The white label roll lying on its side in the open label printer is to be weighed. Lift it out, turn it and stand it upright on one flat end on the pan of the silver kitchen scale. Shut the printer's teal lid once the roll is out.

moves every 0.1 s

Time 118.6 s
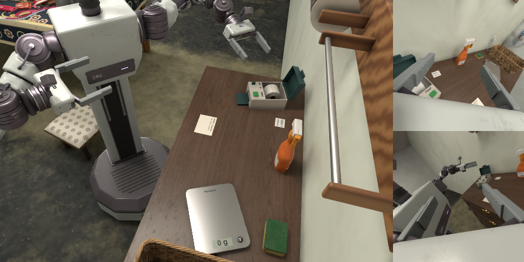C550 R433623404573507568563531429104e339666366 L557648466551529419416493446104e493642578

R499499501 L499499501500500500497
L501501502501498502500
L504504504503494504495
L507508506504491507500
L510510508506489509495
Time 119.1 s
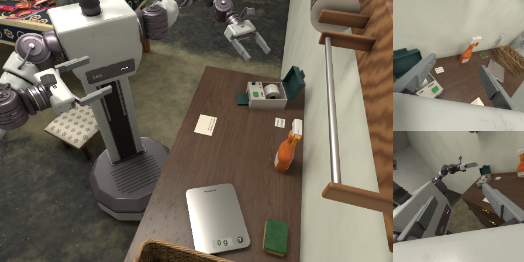C550 R433623404573507568563531429104e339666366 L560650468555537425423489437096e495637577

L512511510507487510500
L512513510507485511495
L512514510507485512500
L511514510507486511495
L511515510507486511500
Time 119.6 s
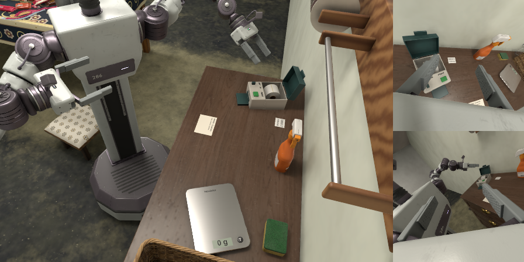C550 R433623404573507568563531429104e339666366 L566658473562558447444485418083e505618571

L511516510508485511496
L511517509508485512500
L511518509507485512496
L511519509507485512500e528484469
L511520509508486511496e524480467
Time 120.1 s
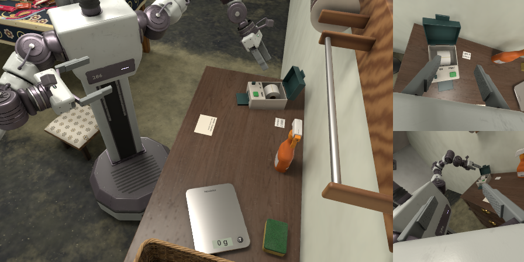C550 R434623404573507568563531429104e339666366 L573668477558577473472488405074e520607556

L511524508508486511500e522478465
R498500500 L511528507507486511497e521480463
L512535507507486511500e523489463
L513541506506488510500e523498464
L512540505505491507500e521508471
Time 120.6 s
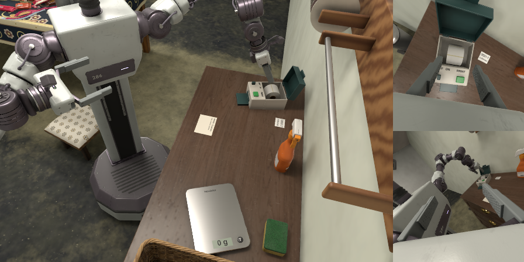C550 R433624404573507568563531429104e339666366 L580686480545589497497498400068e531599538

L509533504503494504500
L504521503502497502500
L501509502501499501500
L499502501
hold
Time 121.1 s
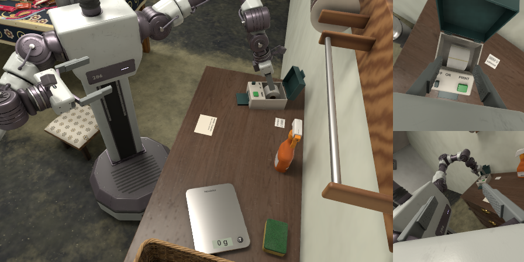C550 R433623404573507568563531429104e339666366 L582695481542591501501500400068e537604532

hold
hold
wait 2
L498498502
L498497502
hold
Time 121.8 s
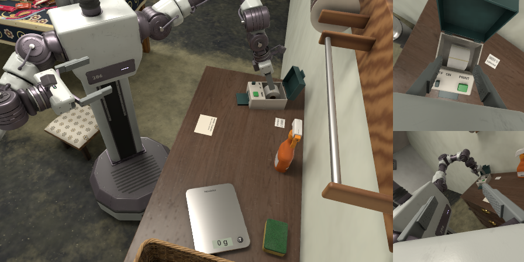C550 R433623404573507568563531429104e339666366 L582694481542591501501500400068e536604533

hold
L499501501
L502508501
L505516500
L507520500
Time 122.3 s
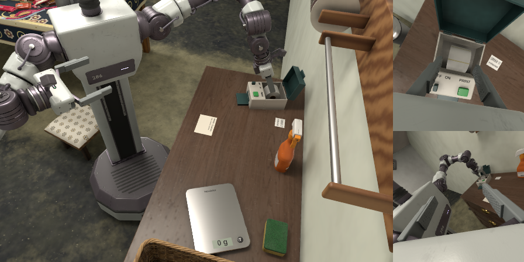C550 R433623404573507568563531429104e339666366 L584699481542591501501500400068e538607532

L507520501
L505519501
L503517501
L502515500
L502512501
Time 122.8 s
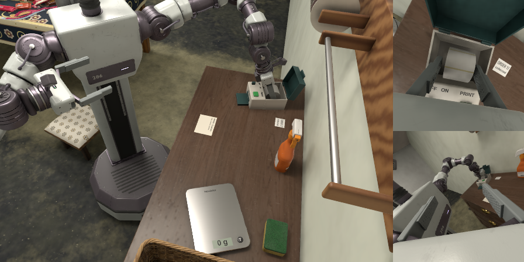C550 R433623404573507568563531429104e339666366 L587709481542591501501500400068e540615531

L500507501
hold
hold
L499498501500500500478
hold
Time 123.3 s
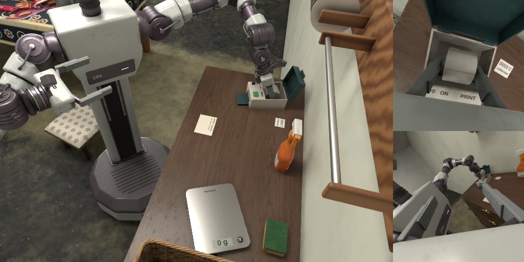C550 R433623404573507568563531429104e339666366 L587710481542591501501500400066e541617531

hold
hold
hold
hold
L498499501500500499492
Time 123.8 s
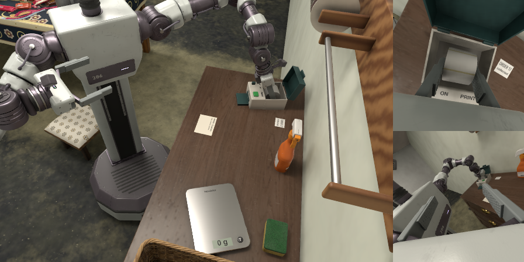C550 R433623404573507568563531429104e339666366 L587710481542591501501500400053e541617531

hold
hold
hold
L499487501
L499474500
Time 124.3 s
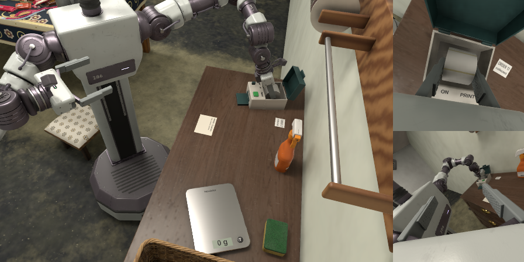C550 R434623404573507568563531429104e339666366 L587707481543590501501500400053e540616531

L499463500
L498460501
L499462501
L499468501
L499482501
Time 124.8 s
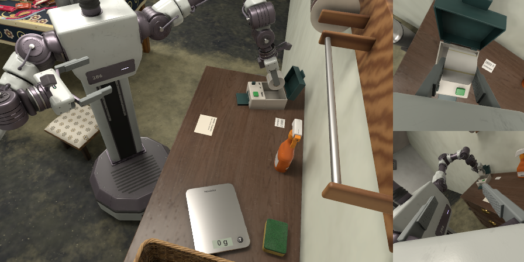C550 R433623404573507568563531429104e339666366 L587689481543590501501500400053e536603532

hold
L499499501
hold
L498498499
L490498491
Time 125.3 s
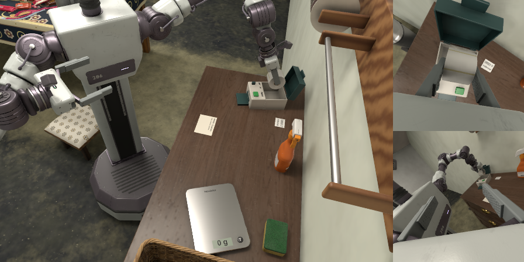C550 R434623404573507568563531429104e339666366 L587689480543590501501500400053e536603532

L482498482
L473498473500501500500
L468497467
L465496464
L463497462499501501500
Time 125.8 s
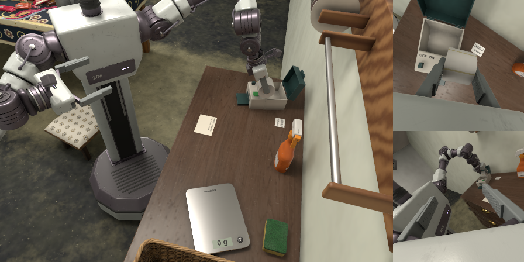C550 R433623404573507568563531429104e339666366 L572688464543590501500500400053e538595518

L463499462
L464500463499501500500
L466506465500502500500
L469513468
L475522474
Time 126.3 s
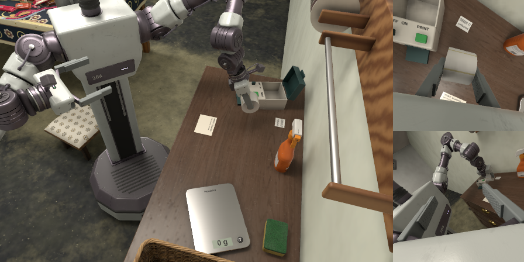C550 R433623404573507568563531429104e339666366 L554693445543590500498500400053e536586490

L481529481499501501500e508520463
L489533490e512528475
L496532497
L499525500
L500516501
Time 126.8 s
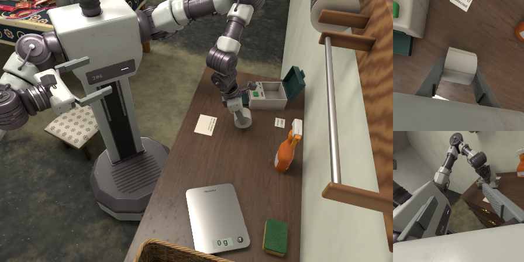C550 R433623404573507568563531429104e339666366 L550709441542591499498500400053e540597476

L499510501
L499507501
L499504501
hold
hold
hold
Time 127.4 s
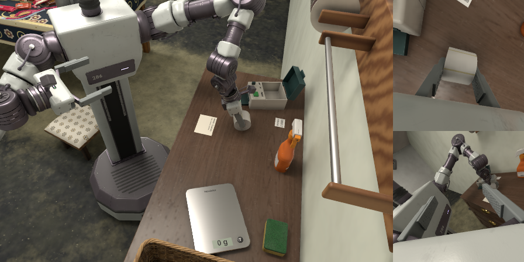C550 R433623404573507568563531429104e339666366 L550712441542591499498500400053e541599474

L500499501500500500514
hold
hold
L499499500
L499497500500503499507
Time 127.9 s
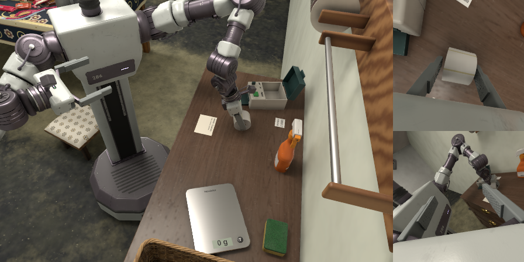C550 R433623404573507568563531429104e339666366 L550711441542591499497500400069e541599474

L500493500499507499500
L500489500499511499513
L500486500498515499500
L501484500498518498514
L501485500498519498500
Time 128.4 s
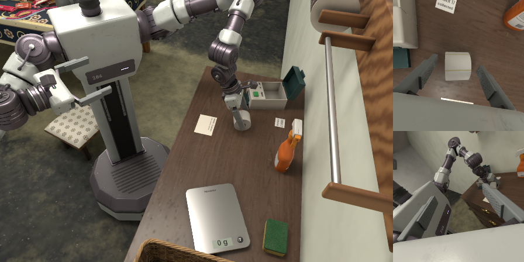C550 R433623404573507568563531429104e339666366 L551705441542589485472498404093e542598486

L500487499499519498510
L500489498498519498500
L500490499498519498506
L500492500498519498500
L499494500499520498500
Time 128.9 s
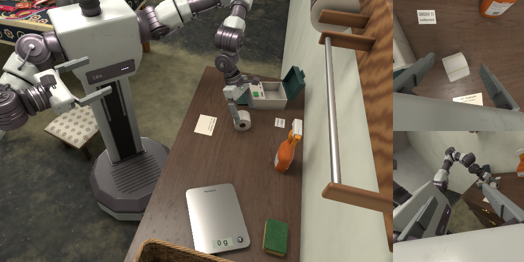C550 R433623404573507568563531429104e339666366 L551700440537587468440496420103e544604508

L498496499499520498500
L499498499498519498500
L499499500498519498500
L499501501498519498500
L498503500498519498500
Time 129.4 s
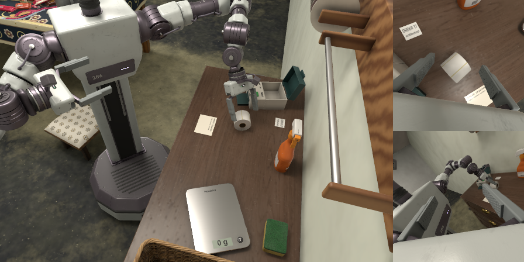C550 R433623404573507568563531429104e339666366 L551700439525585454416496447103e543625529

L498506500499519498500e493555518
L498508500499520498500e491549515
L497511501498520498495
L497514502499519498500
L497515501498518498492
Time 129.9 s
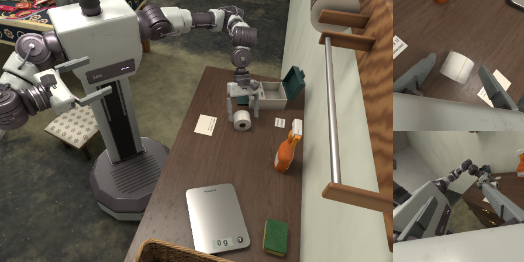C550 R433623404573507568563531429104e339666366 L550706439510583445402498480097e538651537

L497517501498518498500
L498516501499516498500
L498512501499512498500
L498507501499507499500
hold
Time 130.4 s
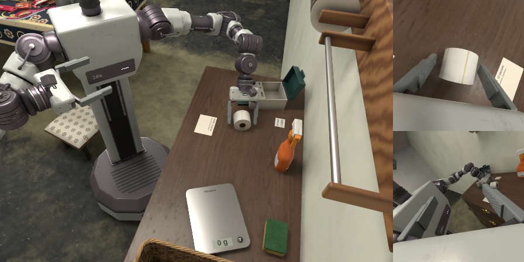C550 R433623404573507568563531429104e339666366 L549713439499582443400500502095e535658538

L499500501500501500500
hold
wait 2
L499499501500500500466
hold
hold
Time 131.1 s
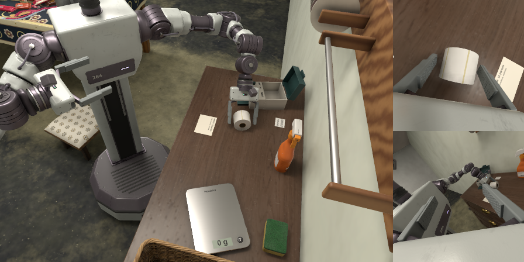C550 R433623404573507568563531429104e339666366 L549713439498582443400500503090e535658538

hold
hold
hold
hold
hold
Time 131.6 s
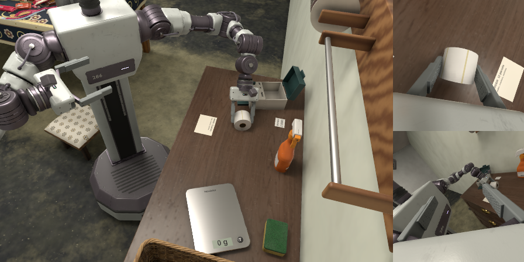C550 R433623404573507568563531429104e339666366 L549713439498582443400500503067e535658538

hold
hold
L499489501
L499479501
L499474501
L498476500
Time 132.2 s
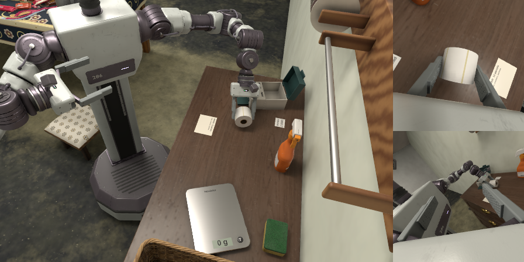C550 R433623404573507568563531429104e339666366 L549706439499582443400500502067e536655538

L498485500
hold
hold
hold
hold
L499498501
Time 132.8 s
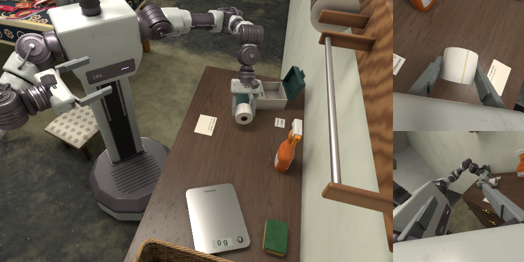C550 R433623404573507568563531429104e339666366 L549703439498582443400500503067e537653538

Le500505498
Le500511495
L499499500e500511495
L497498495500497503500e504495495
L495498490501493507500
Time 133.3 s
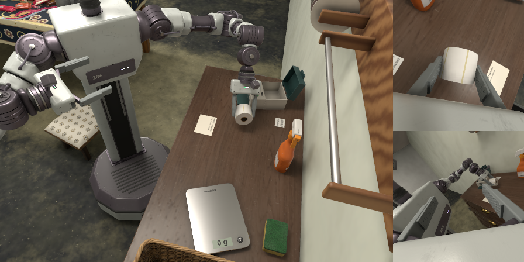C550 R434623404573507568563531429104e339666366 L549703438497582443400497499067e537656536

L494496487501491508500
L493496486500491508500
L492497485500490509500e509484487
L493497484500489511500
L493496482500488512500
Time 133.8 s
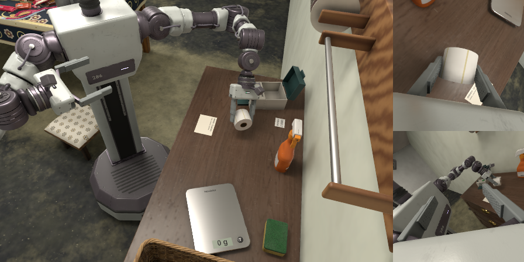C550 R433623404573507568563531429104e339666366 L546702429494582443404479481067e542647530

L491496481501488513500e506521475
L490496479501487513500e507516471
L490496478501487513500e506513473
L491496478501487513500e504516473
L491495478501487513500e503516472
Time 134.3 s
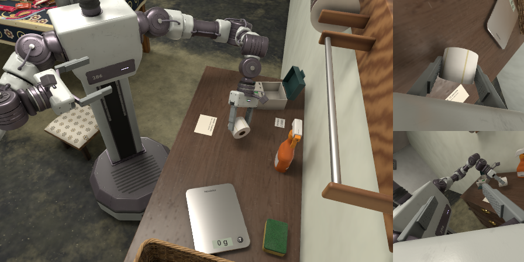C550 R433623404573507568563531429104e339666366 L541701418487581443420458458067e545655517

L491496478501486513500
L490496478501486514500
L490496479501487514500
L491495478501487513500
L492495479501486513500
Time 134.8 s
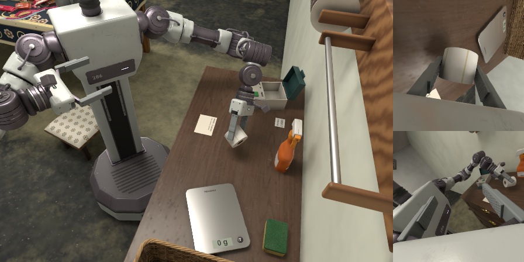C550 R433623404573507568563531429104e339666366 L537699405481578441446442440067e546662504

L491495478501486513500
L491496478500487513500
L492496478500487513500
L492495479501486513500
L491495478501486513500
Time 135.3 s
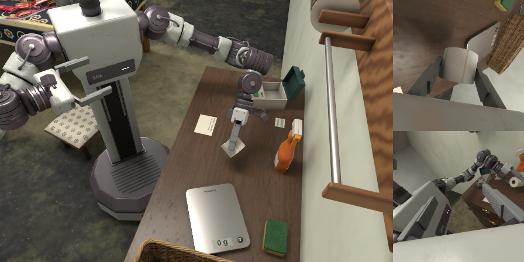C550 R433623404573507568563531429104e339666366 L532697393478575437479433428067e544666493

L491496478501487513500
L492496478501487514500
L492495479501486514500
L492496479501486513500
L492495478501486513500
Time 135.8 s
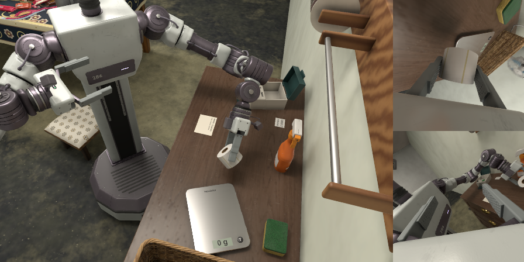C550 R433623404573507568563531429104e339666366 L528696381476570433515435426067e542669483

L492495478501487513500
L492495478500487513500
L493496478500486513500
L493496479501486513500
L493495479501487513500
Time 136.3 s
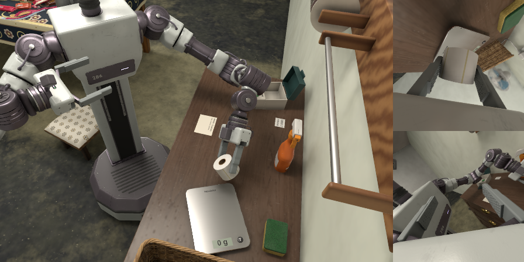C550 R433623404573507568563531429104e339666366 L525694369476566428548444433067e539672474

L492495478501487513500e498496486
L492496478501486513500e501491490
L493496479501486513500e500493490
L493496480500487514500e496499487
L494497480500487514500
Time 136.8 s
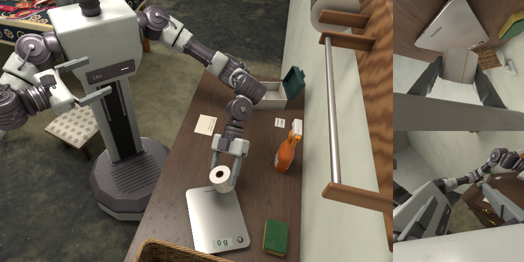C550 R433623404573507568563531429104e339666366 L521693357478561424575461447067e538670467

L494500480501487513500
L493502480501486513500
L494503481501486513500
L495507483501486513500
L495510484501487513500
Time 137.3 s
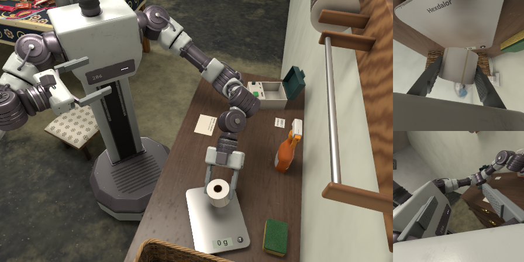C550 R433623404573507568563531429104e339666366 L518696346483559421593484468067e532675459

L496515487500488512500
L497520490500489511500
L499522495500491508500
R500499502 L499519499500494506500
L500511501500497503500
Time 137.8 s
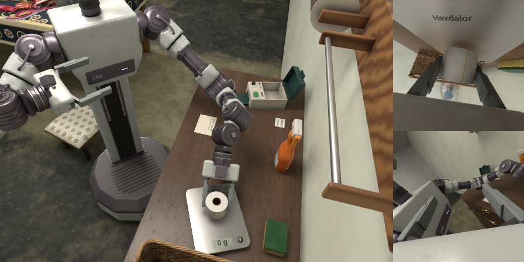C550 R433623404573507568563531429104e339666366 L517706342487557419599499484067e526683458

L500503501
hold
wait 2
L500500502
L500502502
L500503501
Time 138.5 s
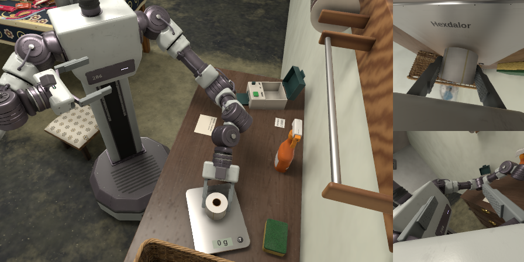C550 R433623404573507568563531429104e339666366 L517707342487557419599499484067e525684459

L500503501
L499503501
L499503501
L499503501
L500504501
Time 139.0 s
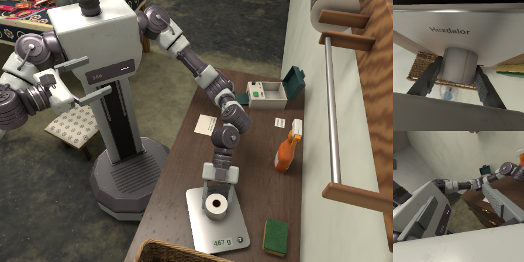C550 R433623404573507568563531429104e339666366 L517709342487557419599500484067e525685459

L500499501
hold
hold
hold
hold
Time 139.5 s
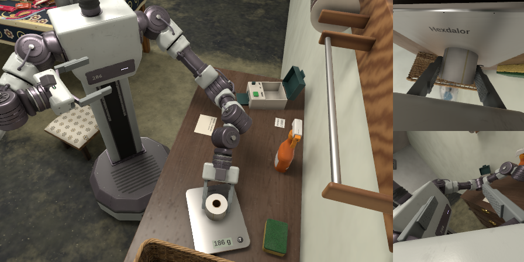C550 R433623404573507568563531429104e339666366 L517709342487557419599500484067e525685459

hold
L500499501500500500516
hold
hold
L499499501
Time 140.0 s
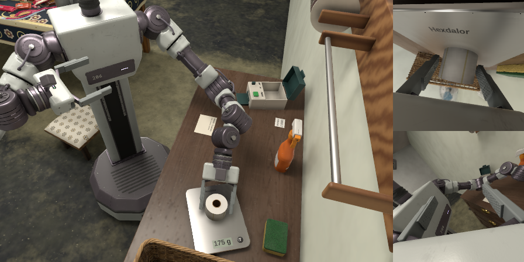C550 R433623404573507568563531429104e339666366 L517709342487557419599500484083e525685459

hold
hold
L500494503
L501482507
L502470511
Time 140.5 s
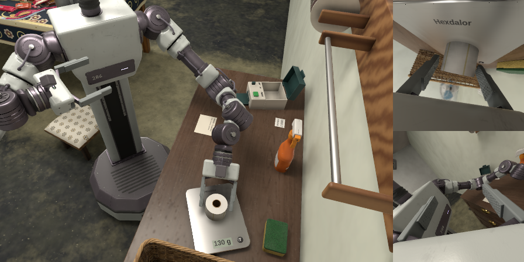C550 R433623404573507568563531429104e339666366 L517704343487557419599500484083e526684459

L504462516501499500500
L506461522501498501496
L512465530502497501500
L517472537503495501493e524475522
L521480543504493501500e528472534
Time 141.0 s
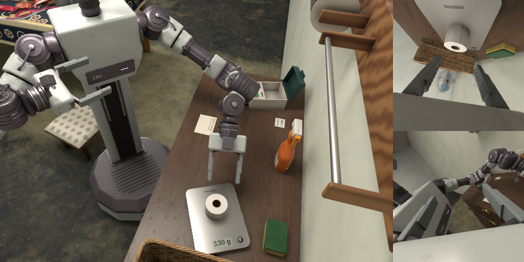C550 R433623404573507568563531429104e339666366 L523687358492559420600501491073e535674465

L524488548504492502493e527470542
L526494550505492502500e523473545
L527496550505492502492e518474545
L527497550505491502500e515473548
L527497550505491502493
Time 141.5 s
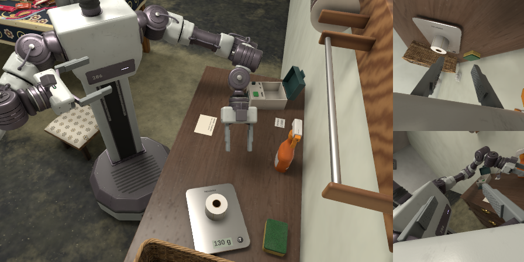C550 R433623404573507568563531429104e339666366 L538684384503566425600504507059e547659489

L528497550505491502500
L528496550505491502493
L528497549505491502500
L529496549505491502492
L529497548505491502500
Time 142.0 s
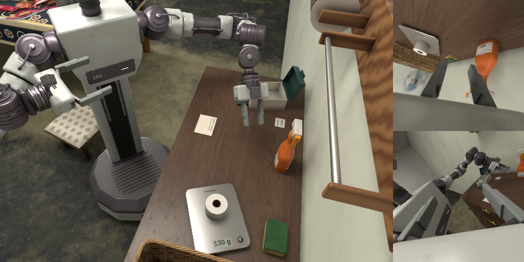C550 R433623404573507568563531429104e339666366 L554682410512572432597506524043e547647513

L529497548504491502493
L529496547504491502500
L530496548505491501493
L530496547505491501500
L530496547505491502492
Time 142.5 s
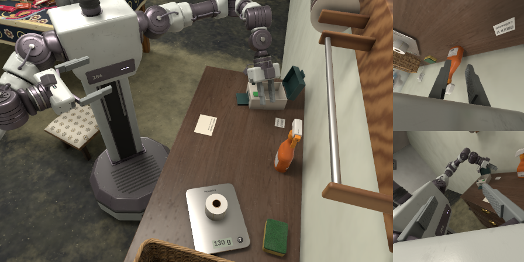C550 R433623404573507568563531429104e339666366 L570681435521578441591507541030e541630534

L530496547504491502500
L530496547504491501492
L532496547505491501500
L532496546505491502493
L532496546505491502500
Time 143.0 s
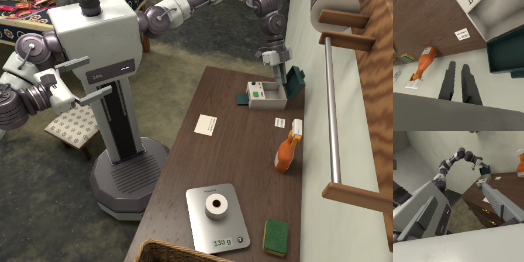C550 R433623404573507568563531429104e339666366 L588679460526584452583506556014e534617544

L531496545505491501494
L532496545505491501500e499496500
L532497544505491501497e502500497
L533500540504491502500e506501492
L534503535505491501495
